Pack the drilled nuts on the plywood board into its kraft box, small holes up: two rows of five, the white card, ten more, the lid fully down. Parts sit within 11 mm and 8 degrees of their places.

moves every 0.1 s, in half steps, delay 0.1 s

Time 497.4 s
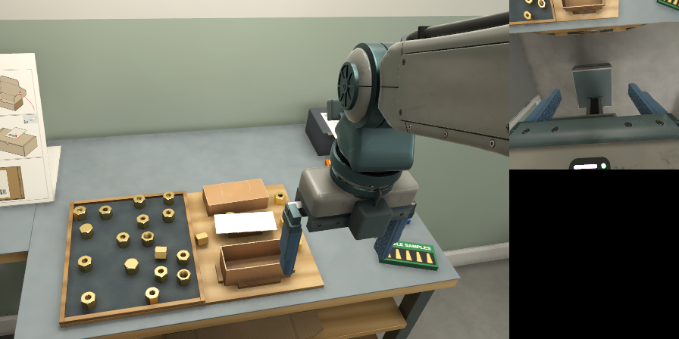C540 R532606337501600500597499525110e543511257

hold
B504500500
B516500500
B532500500
B546500500
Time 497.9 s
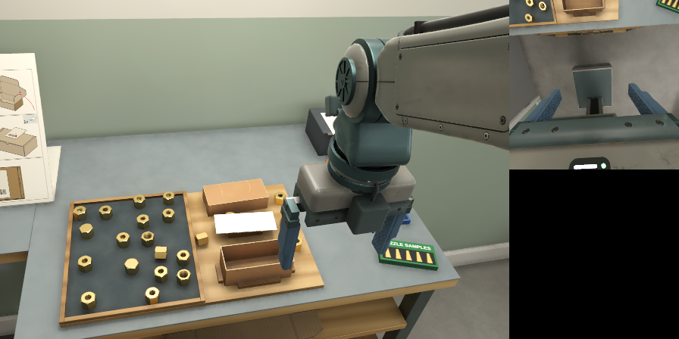C540 R531605342501600500597499525110e541511262

B555500500
B559500500
B559500500
B553500500
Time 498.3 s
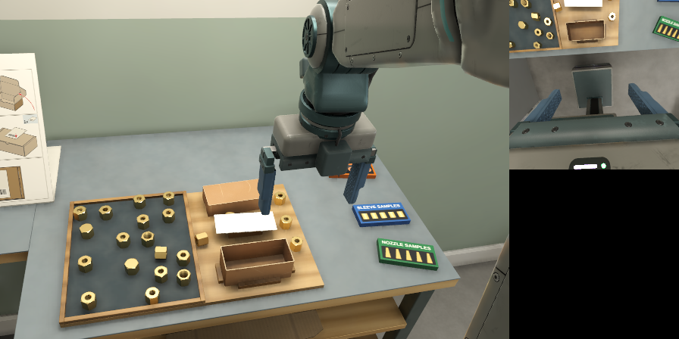C540 R525606366501600500597499525110e535511285

B543500499
B528500499
B512500500
hold
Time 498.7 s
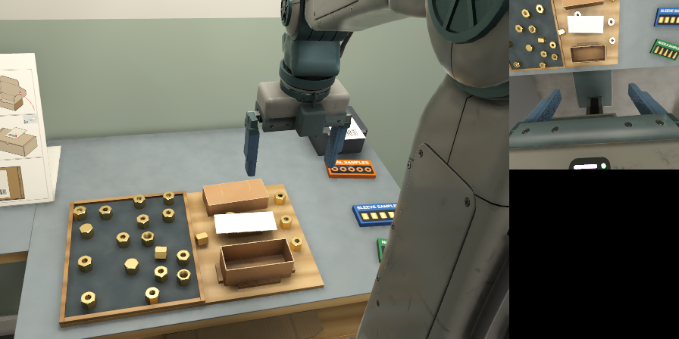C540 R522606379501600500597499525110e532511298

hold
hold
hold
hold
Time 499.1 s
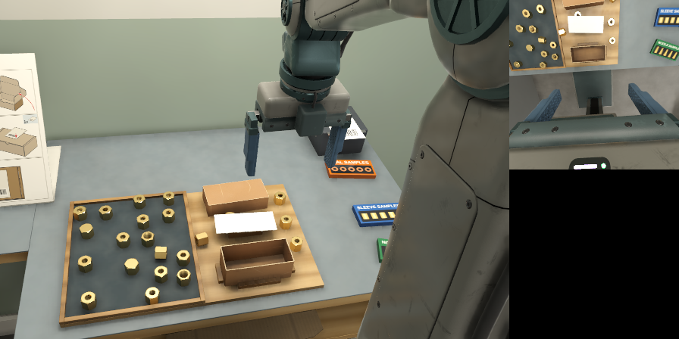C540 R522606378501600500597499525110e532511298

hold
R487518504500496500460
R471538507500492500460
R453558510500488500460
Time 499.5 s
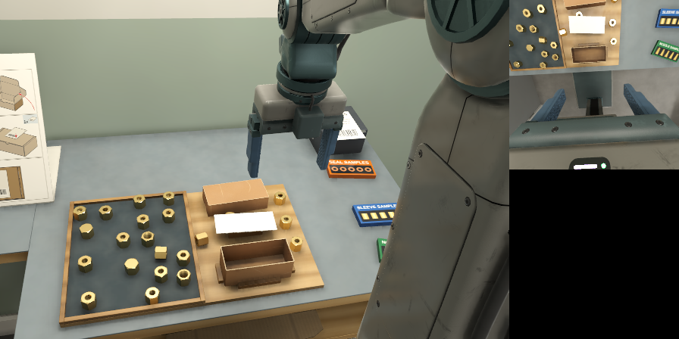C540 R520608378501600500596499526080e532511298

R441570512500486500461
R435578513500484500500
R434580516500484500500
R436580515501484502500
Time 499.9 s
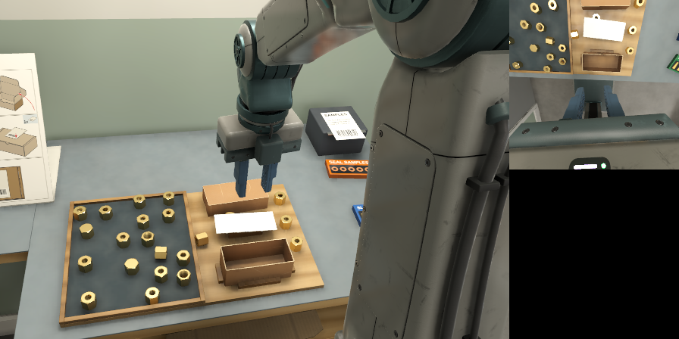C540 R508623381501600500593499536031e528514309

R435580513502484501500
R435580513502484501500
R435580513500484500500
R438580515500484500500
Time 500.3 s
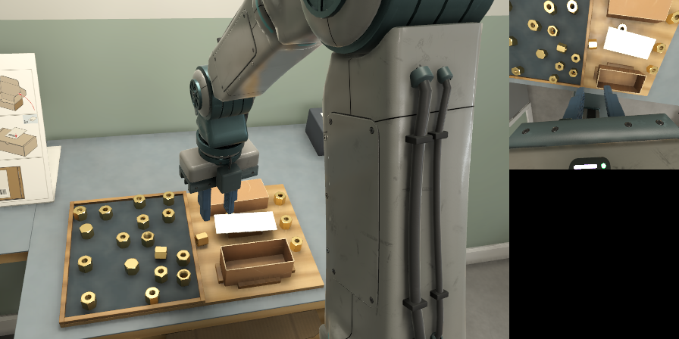C540 R494640384500600500588499547031e521519324

R441578514501486502500
R453576510501490502500
R467574508500492500500
R483566505
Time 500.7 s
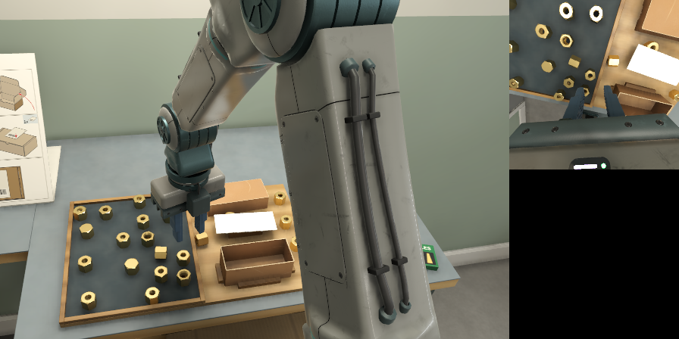C540 R483656386500600500584500555031e513528337

R492552500502498501500
R498530501
hold
R500500500500500500500
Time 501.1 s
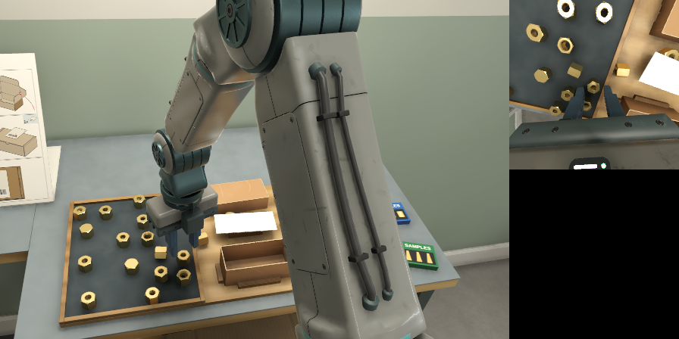C540 R482666387500600501583500556031e508534343

hold
R499500498
R499510498
R499520498
R501524498
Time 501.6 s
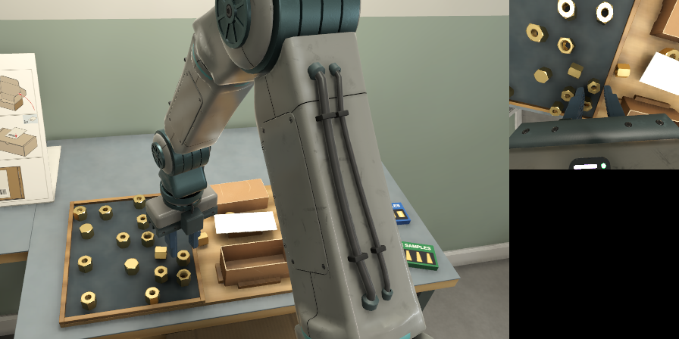C540 R481667387500600501583500556031e508536344

R500522500
R500514500
R500504500
hold
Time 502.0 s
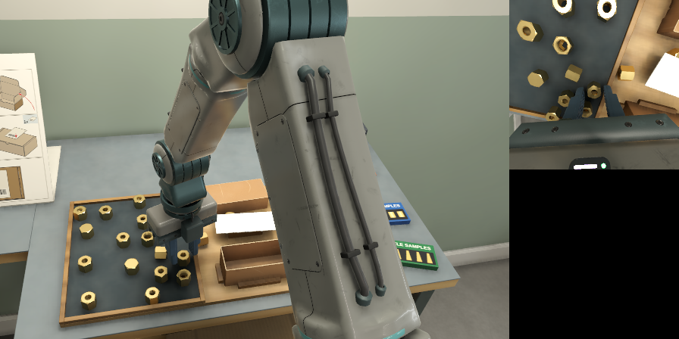C540 R481671387500600500583500556031e507537346

hold
R500500500500500500485
hold
hold
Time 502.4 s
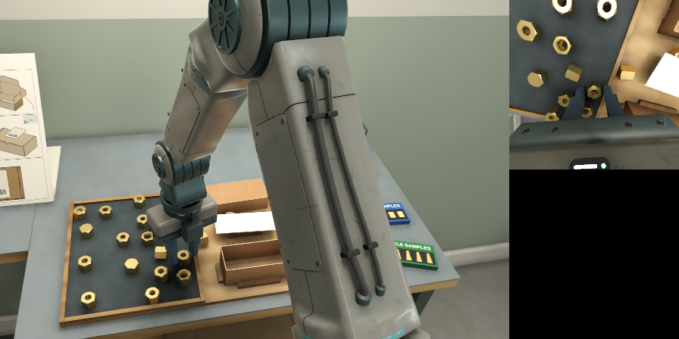C540 R481670386500600500583500556021e507537346

hold
R500496500500500500492
R500478500
R504456499
R525442499500506500500
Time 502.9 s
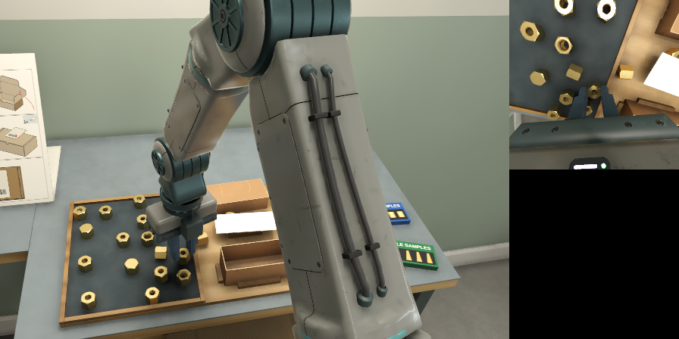C540 R481668387500600501583500556021e507536345

R549442498500512500500
R577462498500518500500
R594484494500522500500
R603496496500526500500
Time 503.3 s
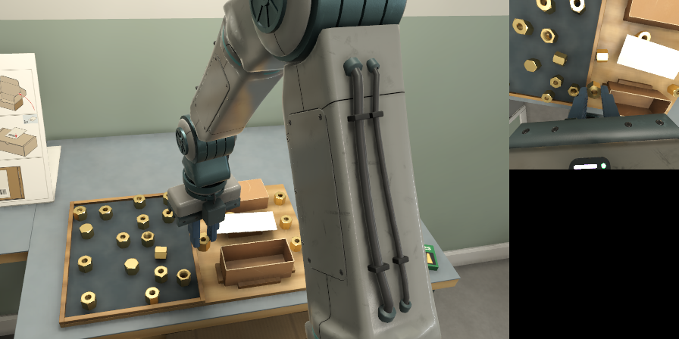C540 R493658386500600501588500548021e514529338

R605496495499526498500
R603494494499526498500
R597496496500524500500
R577498498500518500500
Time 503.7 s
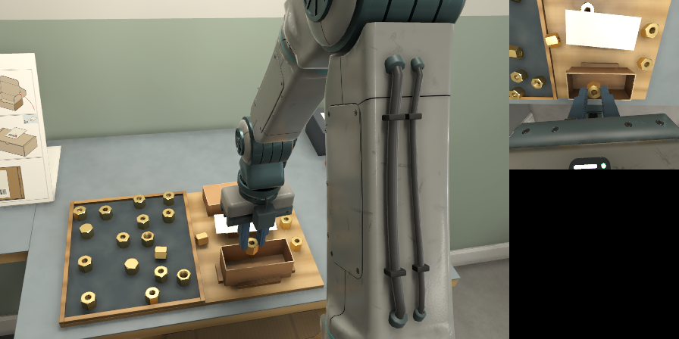C540 R515657384501600501595499531021e524526336

R554498498500512500500
R527498498
R510500499
R502500499499502498500
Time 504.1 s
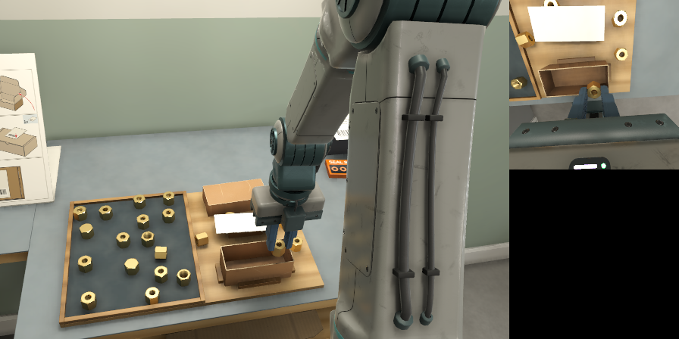C540 R524657384500600501597500523021e530525335

hold
R498500501500500500500
hold
R500500500
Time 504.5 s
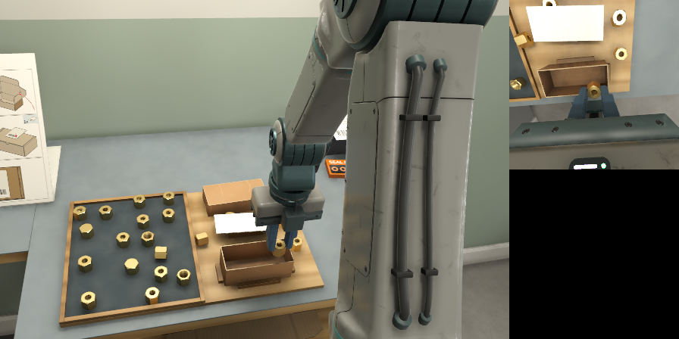C540 R524657384501600501597499523021e529525335

R499502498
R499516498
R499532498
R501542498
R501540498
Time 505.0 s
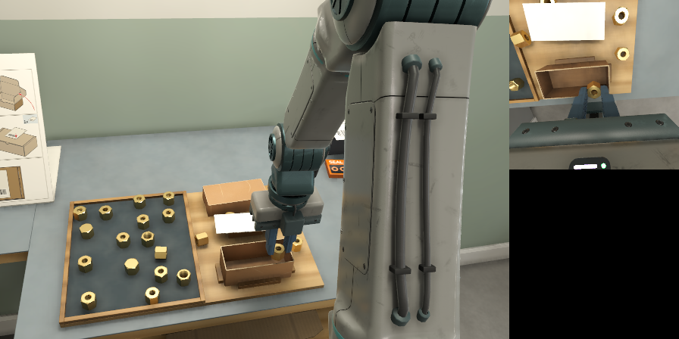C540 R524660384501600500597499523021e529526338

R501532498
R499526498
R499522498
R499520498
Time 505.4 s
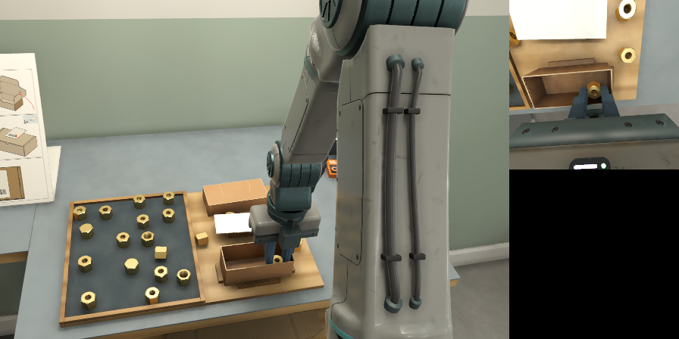C540 R524668383501600500597499523021e528530343

hold
hold
R500500500
hold
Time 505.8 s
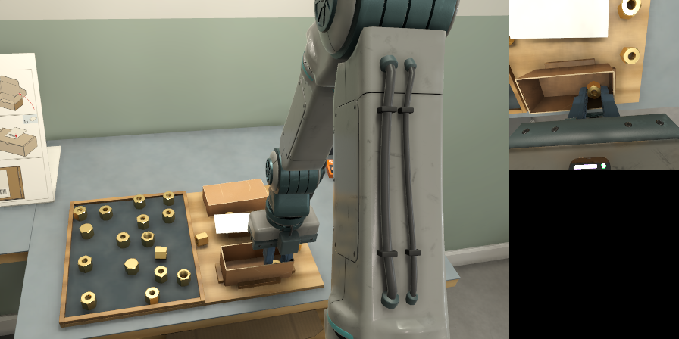C540 R524670383501600501597499523021e528532345

R500500500500500500510
R500500500500500500504
hold
hold
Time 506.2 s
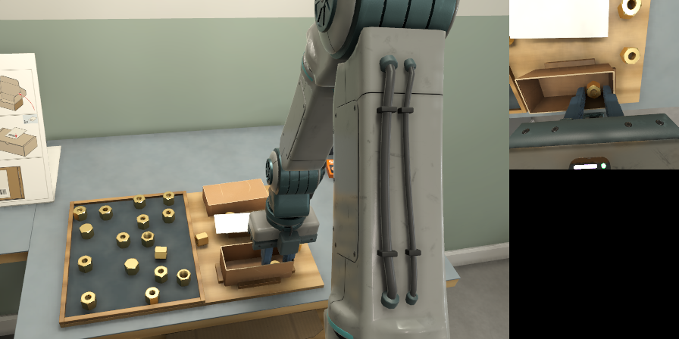C540 R524670383501600501597499523025e528532345

R500496500
R498474501
R493452498
R474436491501504502500
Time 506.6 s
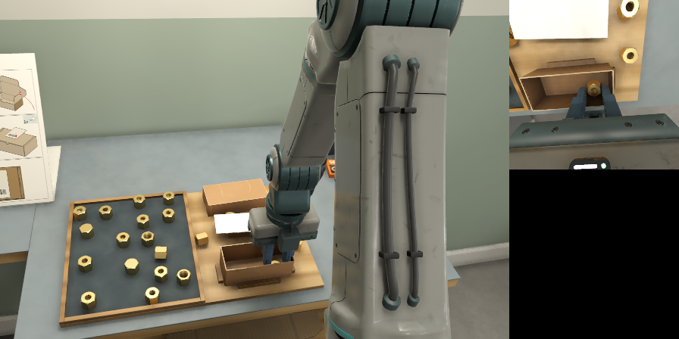C540 R524667383501600501597499523025e528531344

R453438483498510501500
R428464476498514501500
R407496470500518500500
R398516466500520500500
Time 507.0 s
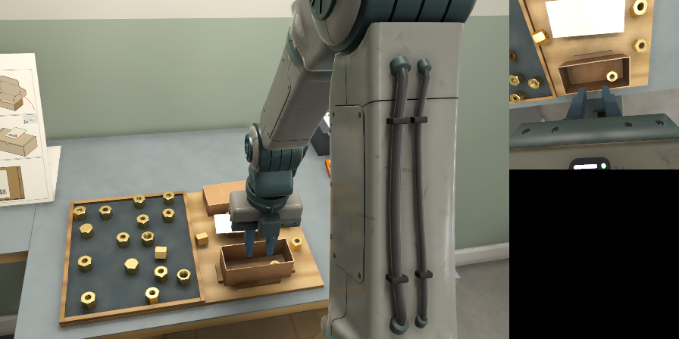C540 R513657379500600500599500515025e524524334

R397520464500520500500
R397520464500520500500
R398520466501520502500
R398520466501520502500
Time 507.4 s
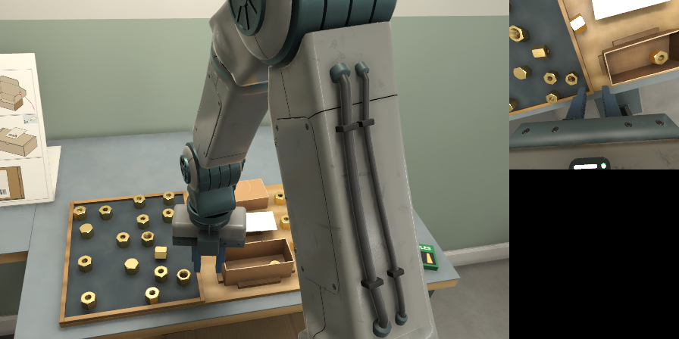C540 R491661372501600501600499501025e510526332

R404520466498518501500
R423516473498514501500
R446512481500510500500
R472506492501506502500
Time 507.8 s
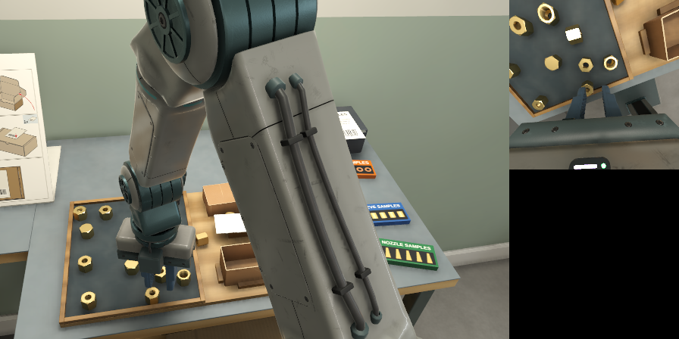C540 R473665366500600500599500489025e497529329

R491502497
hold
hold
R500510500500500500506
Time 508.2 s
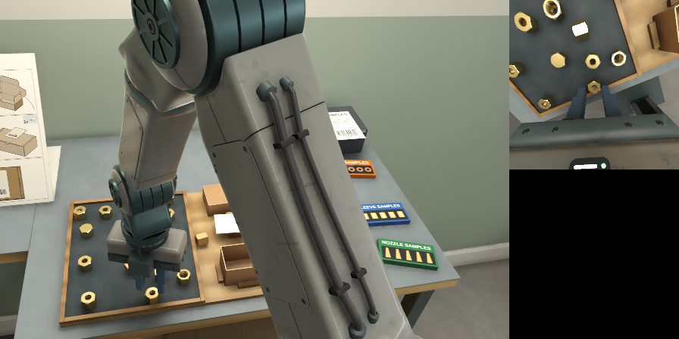C540 R471666366500600500599500487025e495530329

R500520500
R500524500
R500520500
R502512501
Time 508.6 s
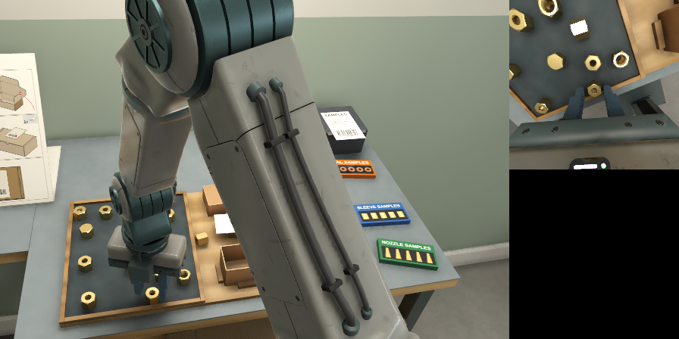C540 R471669366500600500599500487031e494532331

hold
R500500500
hold
hold
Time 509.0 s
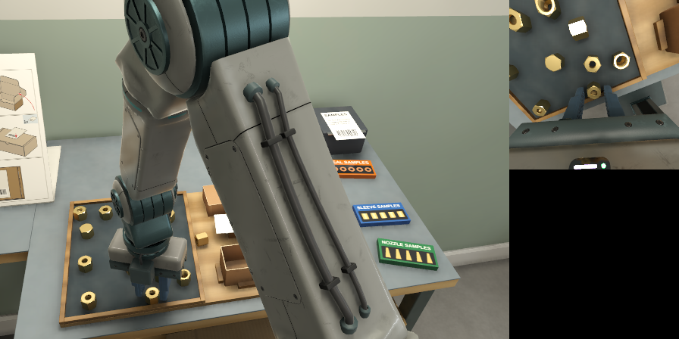C540 R471670366500600500599500487031e493533332

hold
R502500499500500500485
hold
hold
R500500500500500500491
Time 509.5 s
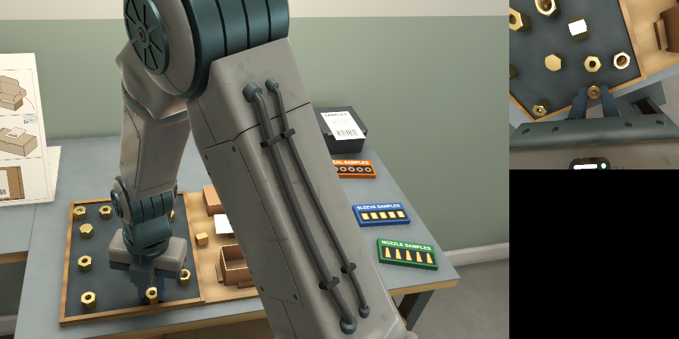C540 R471671366500600500599500487021e493533332

R501486502
R502462501
R521444508500496500500
R551442518500490500500
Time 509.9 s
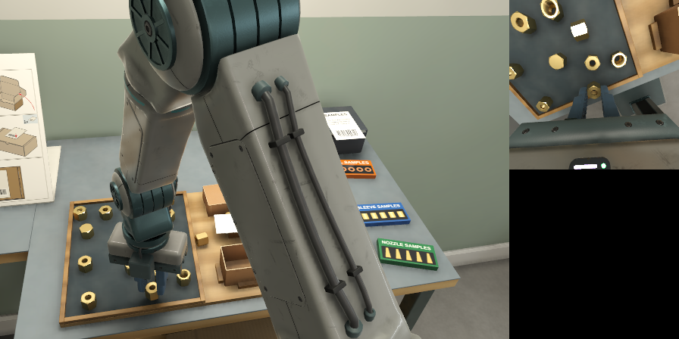C540 R471666366500600501599500487021e495531330

R580456528500484500500
R596476535499478498500
R605492537499476498500
R608496540500476500500
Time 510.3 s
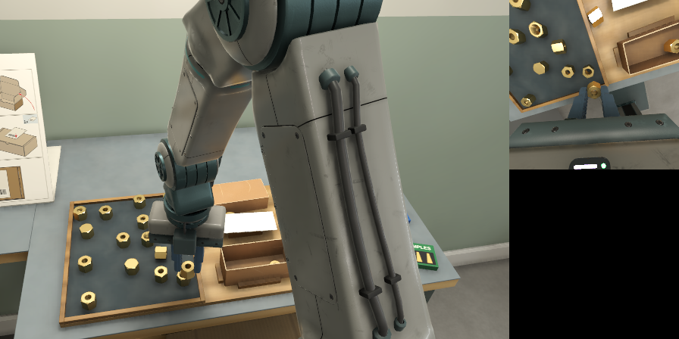C540 R488658372500600500600500500021e507525328

R608496538500476500500
R606496539502478499500
R591498533501480498500
R571498527499484498500
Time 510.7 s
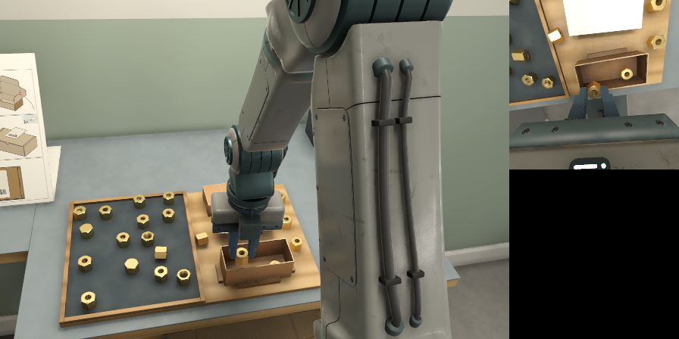C540 R510657380500600501599500516021e520524333

R544498516500490500500
R519500507500496500500
R504500501
hold
